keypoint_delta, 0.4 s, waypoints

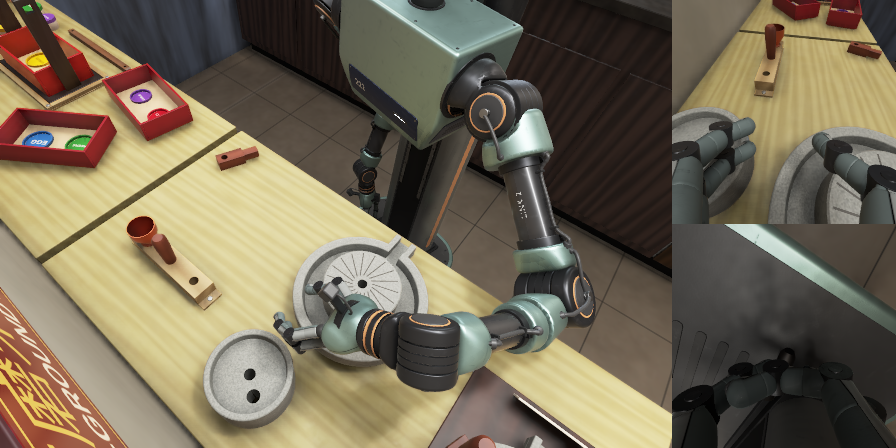R 177 1217 907, 18 98 -13, 38 5 92, 0, tips 0 -14 138, 12 -22 98, -12 21 147. L -36 581 256, -68 57 47, 57 0 82, 50, tips 0 34 146, 12 -33 147, -12 -33 147. Base. Camera 1491, 3 81 58, 100 -4 0

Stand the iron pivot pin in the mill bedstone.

R500502500498500496502500504t500495501i500500500m500499500 L500499500498501497503501504t500501500i500499500m500500500 B499500500
